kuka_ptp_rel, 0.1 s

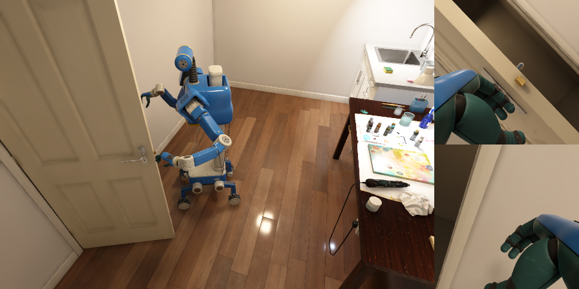R joints 19 17 -21 142 -19 -115 61, 487 -174 197, 40 10 -91, 73 -64 25, 51, tips 15 14 125, 21 79 125, 4 80 125. L joints -42 48 60 95 133 -78 -70, 273 578 218, 52 -31 -80, -68 41 -60, 29, tips 15 -25 124, 21 -69 125, 4 -69 125. Torso joints 555. Base. Camera 16 1686 1272, -6 -76 -65, -100 9 -2

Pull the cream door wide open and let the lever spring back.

R: PTP_REL {A1 -0.02, A2 0.00, A3 -0.06, A4 -0.03, A5 -0.04, A6 0.03, A7 0.03}
R: GRIP(50.3)
L: PTP_REL {A1 -1.55, A2 -4.82, A3 -0.92, A4 4.66, A5 -1.41, A6 3.43, A7 0.10}
L: GRIP(29.0)
